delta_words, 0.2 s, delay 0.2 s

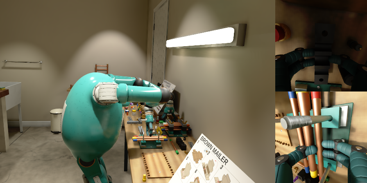R 106 570 1351, 5 87 -49, -9 49 87, 8, tips 0 -16 130, 12 10 131, -12 10 130. L 285 591 1708, 0 100 0, 98 0 18, 24, tips 0 23 129, 12 -18 130, -12 -18 130. Base. Camera 607, 1 19 98, 100 -3 0

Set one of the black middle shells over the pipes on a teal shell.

R left 9 down 2 near 2 tipaway 0 close 8t500511494i500493496m500493496 L right 0 tipaway 0 close 15t500492496i500507497m500507497 B500500500
